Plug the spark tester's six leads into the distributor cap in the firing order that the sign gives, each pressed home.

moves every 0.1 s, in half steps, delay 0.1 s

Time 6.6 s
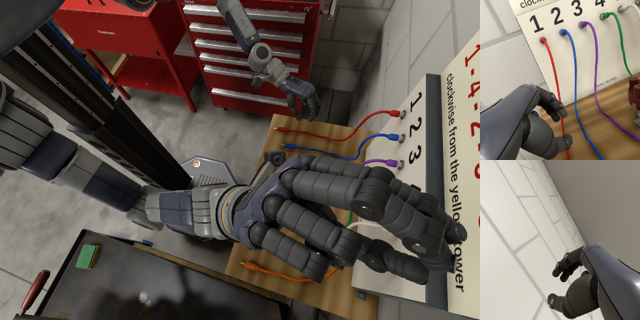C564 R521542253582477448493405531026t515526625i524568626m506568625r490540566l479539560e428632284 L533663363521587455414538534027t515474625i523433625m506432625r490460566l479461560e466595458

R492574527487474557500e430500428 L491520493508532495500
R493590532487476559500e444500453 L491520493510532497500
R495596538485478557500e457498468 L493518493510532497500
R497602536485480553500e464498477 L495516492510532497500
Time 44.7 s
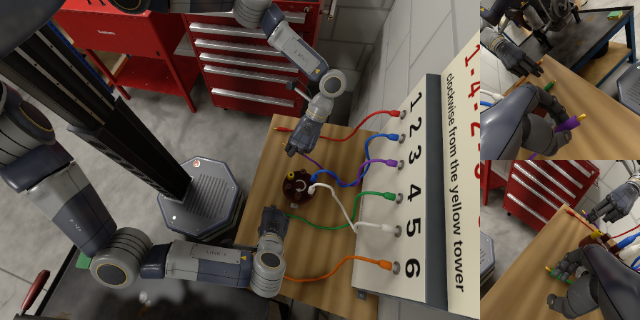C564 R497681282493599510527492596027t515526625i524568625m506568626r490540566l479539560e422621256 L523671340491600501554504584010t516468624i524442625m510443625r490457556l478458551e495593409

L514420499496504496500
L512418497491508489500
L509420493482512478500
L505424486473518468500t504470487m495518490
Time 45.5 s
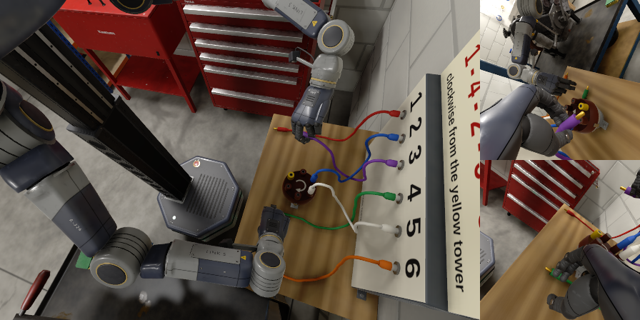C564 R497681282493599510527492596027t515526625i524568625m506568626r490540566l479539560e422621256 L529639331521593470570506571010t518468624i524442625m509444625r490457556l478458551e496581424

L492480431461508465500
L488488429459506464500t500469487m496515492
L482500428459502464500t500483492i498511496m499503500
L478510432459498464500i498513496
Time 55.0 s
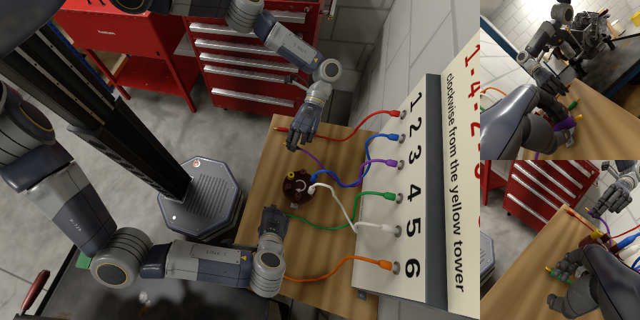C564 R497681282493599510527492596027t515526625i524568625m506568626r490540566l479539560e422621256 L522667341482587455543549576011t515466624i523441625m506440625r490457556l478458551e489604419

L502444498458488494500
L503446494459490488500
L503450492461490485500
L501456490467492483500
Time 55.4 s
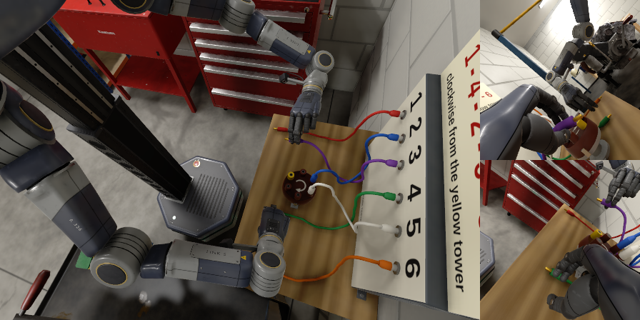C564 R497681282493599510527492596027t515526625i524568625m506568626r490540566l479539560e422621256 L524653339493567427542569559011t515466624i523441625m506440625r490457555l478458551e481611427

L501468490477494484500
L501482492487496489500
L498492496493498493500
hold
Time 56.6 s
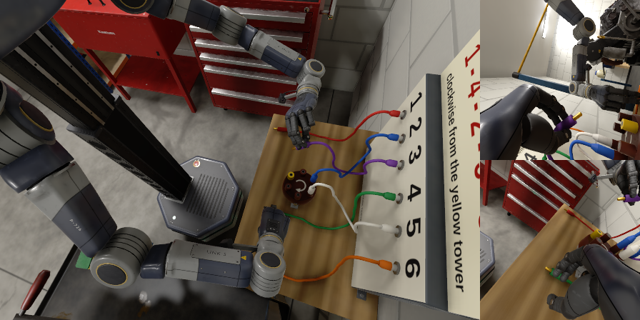C564 R497681282493599510527492596027t515526625i524568625m506568626r490540566l479539560e422621256 L526643327521538410565563541011t517466624i523440625m506441625r490457555l478458551e475618425

L490494449496480455500t500470486i498517493m499511494
L488498449500476456500
L486500449502474456500
L482502448502476458500
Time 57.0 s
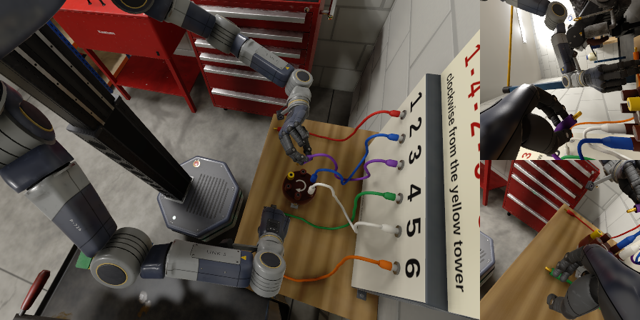C564 R497681282493599510527492596027t515526625i524568625m506568626r490540566l479539560e422621256 L525642316545525414575540552010t517466624i525440625m505441624r490457555l478458551e469624424

L478506452504474458500
L474514456507472460500t498470487i496516494m500511495
L471524459507472462500
L477542466507478466500
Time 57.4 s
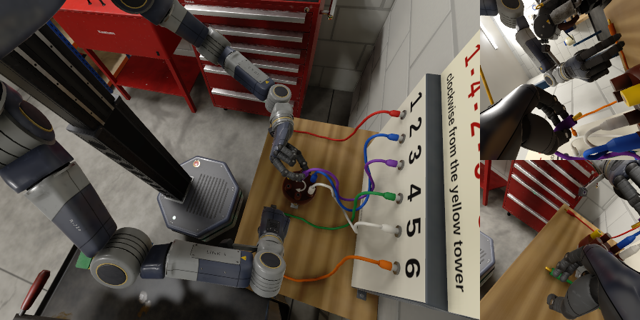C564 R497681282493599510527492596027t515526625i524568625m506568626r490540566l479539560e422621256 L522644305567511427572515568011t516466624i524440625m505441625r490457555l478458551e460631420

L484556475504486472500
L493550485502494482500
L498534496501498492500
L500516500
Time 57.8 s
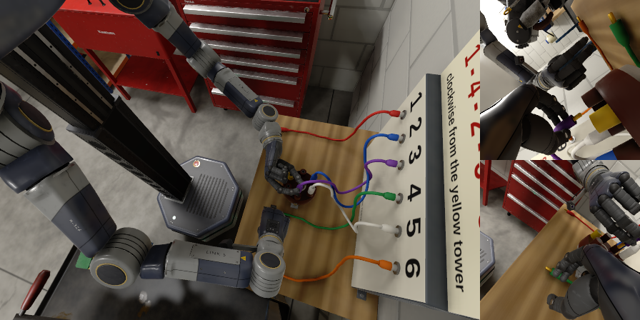C564 R497681281493599510527492596027t515526625i524568625m506568626r490540566l479539560e422621256 L520654300575500433567501575011t516466624i524440626m505440625r490457555l478458551e451637412

L498504502
hold
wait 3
L500496502
hold
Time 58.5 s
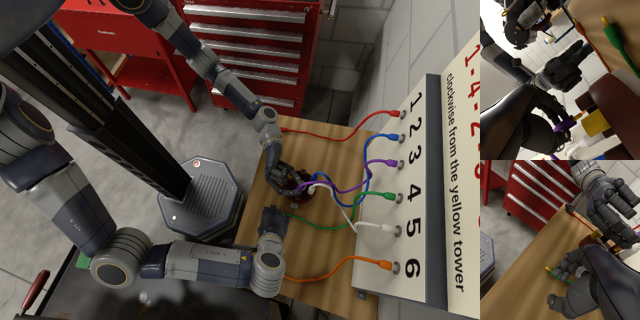C564 R497681282493599510527492596027t515526625i524568625m506568626r490540566l479539560e422621256 L520656300575500433567501575011t515466624i524440626m505440625r490457555l478458551e450638411

hold
hold
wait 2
L500504500
L500510498
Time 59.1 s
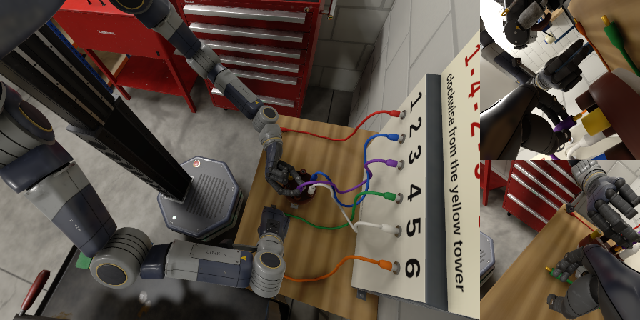C564 R497681282493599510527492596027t515526625i524568625m506568626r490540566l479539560e422621256 L520656300575500433567501575011t515466624i524440626m505440625r490457555l478458551e451638411

L498510498t499471487i497517493m500513494
L498512502
L498516502498500496500
L496520504495500494500
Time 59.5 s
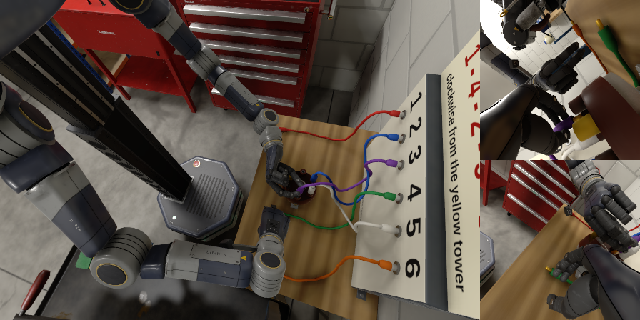C564 R497681282493599510527492596027t515526625i524568625m506568626r490540566l479539560e422621256 L520659300575500433567501575011t514466624i524441625m506440625r490457555l478458551e451638410

L496516504
L497512506500498498500
L499510506t504472488m500515492
hold
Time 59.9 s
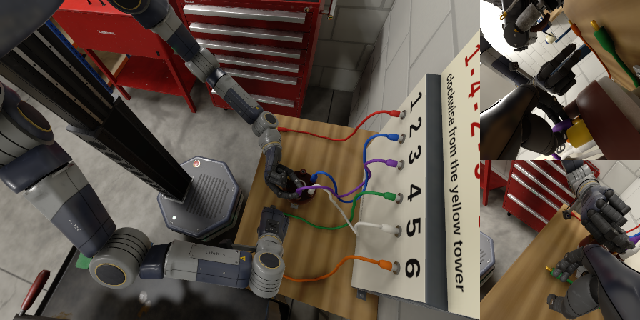C564 R497681281493599510527492596027t515526625i524568625m506568626r490540566l479539560e422621256 L520659300574495433567501575010t511465624i524441625m505439626r490457555l478458551e450638408

hold
L499502506
L499492506
L498482504t507472488
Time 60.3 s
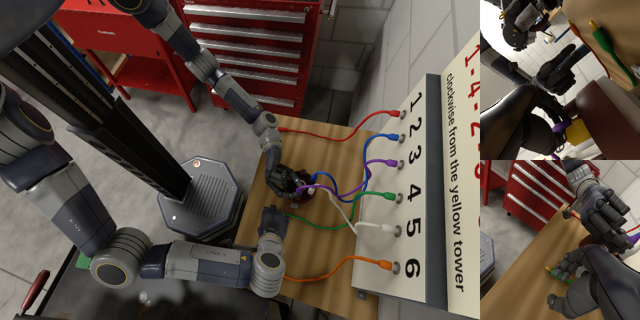C564 R497682282493599510527492596027t515526625i524568625m506568626r490540566l479539560e422621256 L520660300575496434566501575010t510465624i524441625m506439625r490457555l478458551e450638408

L498478502
L498484502
hold
hold
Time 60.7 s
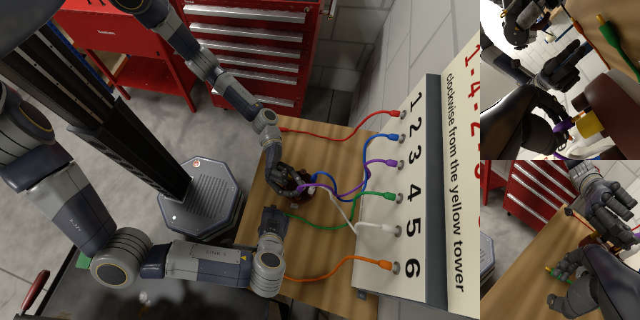C564 R497681282493599510527492596027t515526625i524568625m506568626r490540566l479539560e422621256 L520656300575496434566501575011t512466624i524441625m507439625r490457555l478458551e449638410

hold
Lt506471488
hold
hold
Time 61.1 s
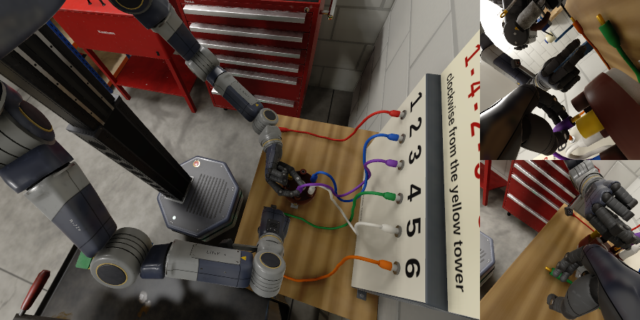C564 R497681282493599510527492596027t515526625i524568625m506568626r490540566l479539560e422621256 L520656300575496434566501575011t513466624i524441625m506440624r490457555l478458551e449638410

hold
hold
L498506498
L499512494t506470487m499512494
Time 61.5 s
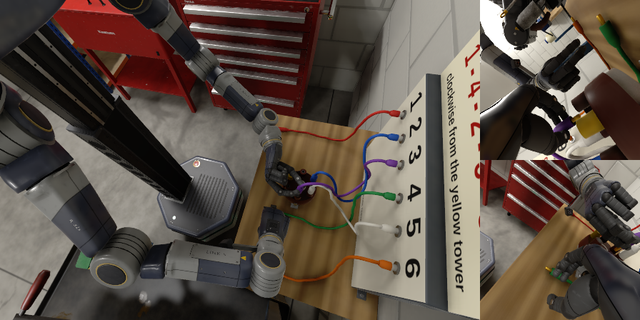C564 R497681282493599510527492596027t515526625i524568625m506568626r490540566l479539560e422621256 L520657300575496434566501575011t513466624i524441625m506440624r490457555l478458551e449638410

hold
hold
hold
L498500502
L500502504
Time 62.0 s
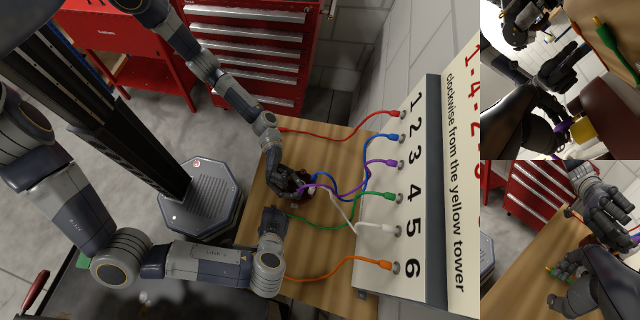C564 R497681282493599510527492596027t515526625i524568625m506568626r490540566l479539560e422621256 L520658299575496434566501575011t514466624i524441625m506440624r490457555l478458551e450638409

L500502504
L500504502
L498508502
L498508502
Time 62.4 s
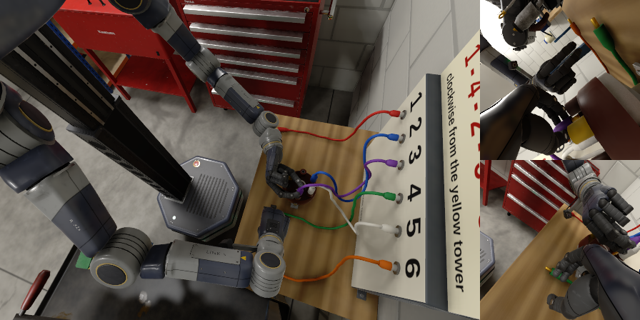C564 R497681282493599510527492596027t515526625i524568625m506568626r490540566l479539560e422621256 L521659300575496434566501575011t514466624i524441625m506440624r490457555l478458551e450638408

L498510502
L498512502t507470487i497517493
L500514502
L500514502
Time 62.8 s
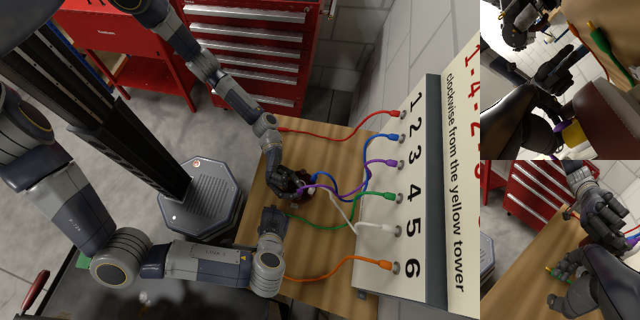C564 R497681282493599510527492596027t515526625i524568625m506568626r490540566l479539560e422621256 L520661300575496434566501575011t513466624i524441625m506440624r490457555l478458551e450638408

hold
hold
Lt508471488i496516493m499512495
L498504502t504486496i498508497m500506498
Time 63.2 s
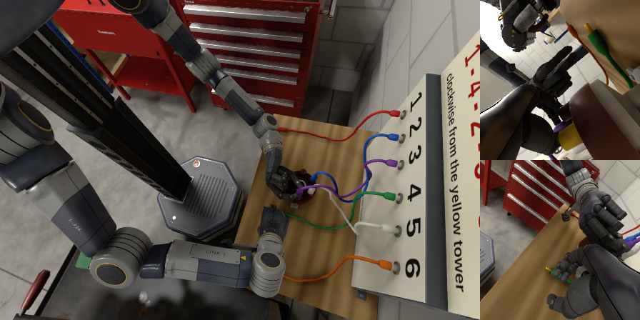C564 R497681282493599510527492596027t515526625i524568625m506568626r490540566l479539560e422621256 L520662299575495434566501575011t513466624i524441625m506440624r490457555l478458551e450638407

L498500502t500501500i501500500m501500500
Lt500502500i501498500m500498500
L498498502t500502500i500497500m500497500
L498488504504502504500t500503500i500496500m499496500
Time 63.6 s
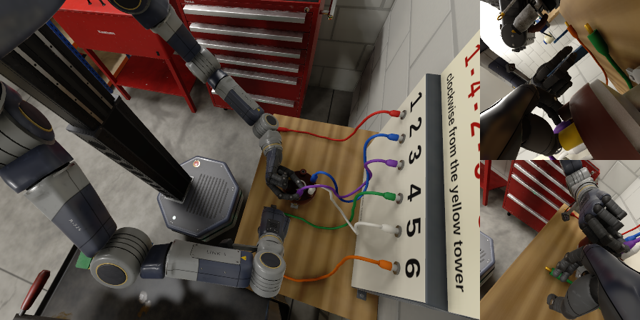C564 R497681282493599510527492596027t515526625i524568625m506568626r490540566l479539560e422621256 L521662299575496434566501575016t513470625i525439625m506438625r490457555l478458551e450638407

L498476504507502507500t501505500i500495500m500495500r500502502l500501502
L498472504507500507500i500496500m500497500r500501504l501502503
L497476506507500507500t501502499r500502507l501502505
L498484504506500504500t501500500i499499500r500501506l500501503
